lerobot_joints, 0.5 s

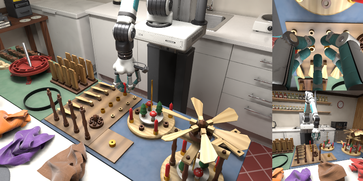R joints -13 23 122 -1 34 66, 512 100 964, 1 0 -100, 61 -79 0, 28, tips 0 -22 146, 21 -7 147, 13 18 147, -13 18 147, -21 -7 147. Torso joints 753. Base. Camera 1142 616 1509, -66 -49 -57, -58 81 -2
{"j1.pos": -13.0, "j2.pos": 22.9, "j3.pos": 121.7, "j4.pos": -0.6, "j5.pos": 34.1, "j6.pos": 66.1, "grip.pos": 18, "thumb_x.pos": 0.0, "thumb_y.pos": -21.6, "thumb_z.pos": 146.3, "index_x.pos": 21.2, "index_y.pos": -6.5, "index_z.pos": 146.5, "middle_x.pos": 13.1, "middle_y.pos": 18.0, "middle_z.pos": 146.7, "ring_x.pos": -12.7, "ring_y.pos": 18.0, "ring_z.pos": 147.0, "little_x.pos": -21.2, "little_y.pos": -6.8, "little_z.pos": 146.7, "t1.pos": 752.6, "forward.pos": 0.0, "left.pos": 0.0, "turn_left.pos": 0.0}

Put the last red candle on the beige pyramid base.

{"j1.pos": -4.8, "j2.pos": 16.8, "j3.pos": 135.1, "j4.pos": -0.1, "j5.pos": 27.3, "j6.pos": 30.5, "grip.pos": 18, "thumb_x.pos": 0.0, "thumb_y.pos": -21.7, "thumb_z.pos": 146.3, "index_x.pos": 21.3, "index_y.pos": -6.5, "index_z.pos": 146.5, "middle_x.pos": 13.2, "middle_y.pos": 18.1, "middle_z.pos": 146.6, "ring_x.pos": -13.1, "ring_y.pos": 17.6, "ring_z.pos": 146.3, "little_x.pos": -20.9, "little_y.pos": -6.9, "little_z.pos": 146.2, "t1.pos": 752.6, "forward.pos": 0.0, "left.pos": 0.0, "turn_left.pos": 0.0}
